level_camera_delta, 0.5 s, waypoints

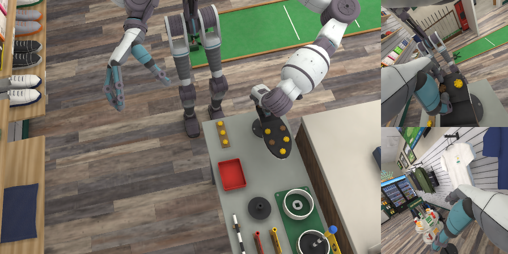R -190 766 530, 41 56 -72, -80 -17 -58, 119, tips 21 -14 152, 30 130 154, 6 130 155. L 191 1327 813, -2 100 2, 41 3 -91, 20, tips 25 -30 132, 26 -87 134, 8 -55 93. Base. Camera 2255, -7 88 48, 100 8 0

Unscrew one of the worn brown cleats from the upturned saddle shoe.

R500499500t500500500 L497496502501500500493t500495501i500504501m500500500 B500500500
